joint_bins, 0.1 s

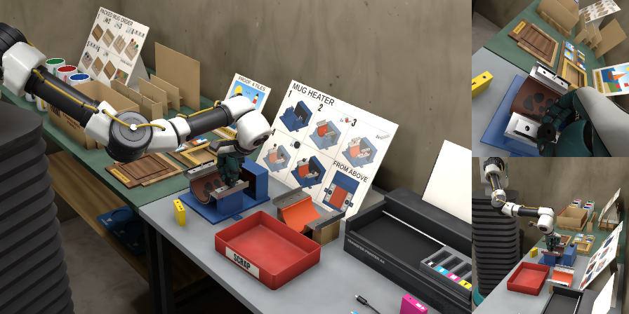R joints 21 52 63 84 -87 -83, 409 -521 111, 1 0 -100, 47 88 0, 19, tips 16 31 123, 24 64 125, 6 65 124, -10 43 56, -22 42 51. Torso joints 440. Base. Camera -768 -1303 952, 74 48 -48, 54 -84 0

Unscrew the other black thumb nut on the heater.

139 123 114 117 119 112 10 128 122 130 128 131 130 128 131 129 128 128 128 128 128 128 128 128 128 128
